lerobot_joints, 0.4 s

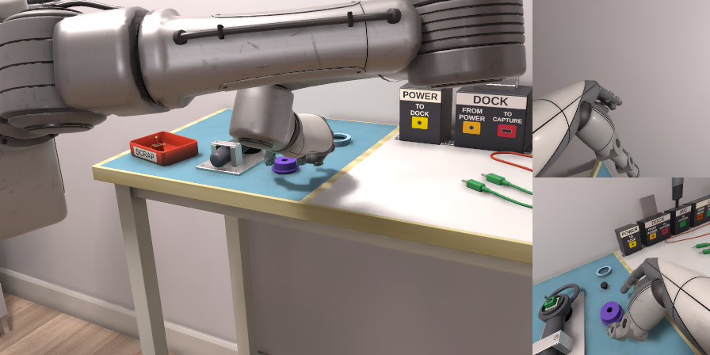R joints 77 66 -84 139 -160 59 -30, 519 -69 841, 23 73 -64, 96 -30 0, 39, tips 12 13 134, 16 88 135, 7 47 80, -11 44 71. L joints -11 43 73 126 -100 69 -90, 386 531 1107, 84 -54 4, -54 -83 17, 104, tips 9 10 133, 25 -112 135, 6 -113 135, -11 -113 131. Torso joints 569. Base. Camera -121 -846 1185, 56 75 -36, 78 -62 -7
{"right_j1.pos": 77.3, "right_j2.pos": 65.5, "right_j3.pos": -83.9, "right_j4.pos": 138.9, "right_j5.pos": -159.9, "right_j6.pos": 59.0, "right_j7.pos": -29.6, "right_grip.pos": 37, "right_thumb_x.pos": 12.4, "right_thumb_y.pos": 13.1, "right_thumb_z.pos": 133.9, "right_index_x.pos": 16.2, "right_index_y.pos": 88.4, "right_index_z.pos": 135.0, "right_middle_x.pos": 6.7, "right_middle_y.pos": 47.3, "right_middle_z.pos": 79.8, "right_ring_x.pos": -10.8, "right_ring_y.pos": 43.7, "right_ring_z.pos": 71.2, "left_j1.pos": -10.9, "left_j2.pos": 43.1, "left_j3.pos": 72.6, "left_j4.pos": 126.0, "left_j5.pos": -100.0, "left_j6.pos": 69.4, "left_j7.pos": -90.1, "left_grip.pos": 100, "left_thumb_x.pos": 8.8, "left_thumb_y.pos": 9.9, "left_thumb_z.pos": 133.1, "left_index_x.pos": 24.9, "left_index_y.pos": -112.5, "left_index_z.pos": 134.8, "left_middle_x.pos": 6.5, "left_middle_y.pos": -112.5, "left_middle_z.pos": 135.3, "left_ring_x.pos": -11.4, "left_ring_y.pos": -113.2, "left_ring_z.pos": 131.3, "t1.pos": 568.5, "forward.pos": 0.0, "left.pos": 0.0, "turn_left.pos": 0.0}

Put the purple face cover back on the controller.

{"right_j1.pos": 75.8, "right_j2.pos": 62.1, "right_j3.pos": -83.9, "right_j4.pos": 137.0, "right_j5.pos": -161.7, "right_j6.pos": 60.4, "right_j7.pos": -29.5, "right_grip.pos": 29, "right_thumb_x.pos": 12.9, "right_thumb_y.pos": 18.0, "right_thumb_z.pos": 133.9, "right_index_x.pos": 16.2, "right_index_y.pos": 81.1, "right_index_z.pos": 135.1, "right_middle_x.pos": 6.7, "right_middle_y.pos": 47.3, "right_middle_z.pos": 79.9, "right_ring_x.pos": -10.8, "right_ring_y.pos": 43.7, "right_ring_z.pos": 71.3, "left_j1.pos": -10.9, "left_j2.pos": 43.1, "left_j3.pos": 72.6, "left_j4.pos": 126.0, "left_j5.pos": -100.0, "left_j6.pos": 69.4, "left_j7.pos": -90.1, "left_grip.pos": 100, "left_thumb_x.pos": 8.8, "left_thumb_y.pos": 9.9, "left_thumb_z.pos": 133.1, "left_index_x.pos": 24.9, "left_index_y.pos": -112.5, "left_index_z.pos": 134.8, "left_middle_x.pos": 6.5, "left_middle_y.pos": -112.5, "left_middle_z.pos": 135.3, "left_ring_x.pos": -11.4, "left_ring_y.pos": -113.2, "left_ring_z.pos": 131.3, "t1.pos": 568.5, "forward.pos": 0.0, "left.pos": -0.1, "turn_left.pos": 0.0}
